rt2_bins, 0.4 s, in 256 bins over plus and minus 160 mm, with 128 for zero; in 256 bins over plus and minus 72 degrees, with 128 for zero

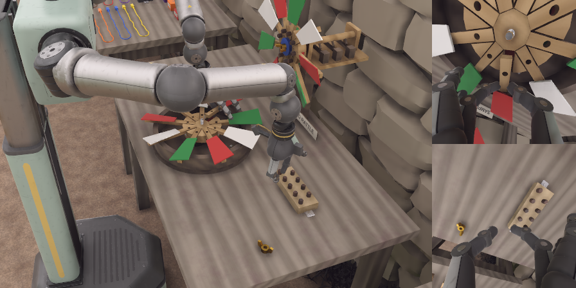R 606 -360 143, 5 5 -100, 72 69 7, 22, tips 0 -20 145, 23 102 129, 0 19 146, -23 100 132. L 508 50 101, 31 4 -95, -62 77 -17, 9, tips 0 14 144, 23 -76 146, 0 -13 146, -23 -76 145. Base. Camera 239 -1286 1049, 15 76 -63, 98 -19 1

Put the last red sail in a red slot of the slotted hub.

0 128 128 128 128 128 128 209 128 128 128 128 128 128 128 128 128 128 128 128 127 128 127 128 127 128 255 128 130 129 128 126 128 128 125 130 128 126 128 128 128 128
